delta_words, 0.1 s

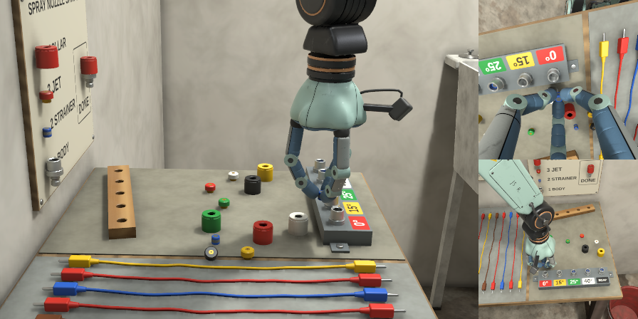R 116 301 752, 0 100 -1, -65 -1 -76, 6, tips 0 -11 146, 10 5 146, -10 6 146. Camera 373, 1 33 94, 100 -2 0

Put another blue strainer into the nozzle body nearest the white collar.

R right 21 up 4 away 3 tipaway 0 close 6t500506497i492496495m507496496
